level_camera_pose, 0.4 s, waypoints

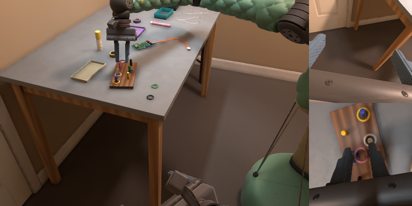R -130 512 934, -3 93 -36, -100 0 9, 27. L -9 450 292, -58 47 67, 76 2 65, 110. Camera 591, 0 62 79, 100 0 0
R467628483497593464400500509027 L498613323442547567576502565110

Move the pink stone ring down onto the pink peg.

R463631492496593464401500512022 L498613323442547567576503565110
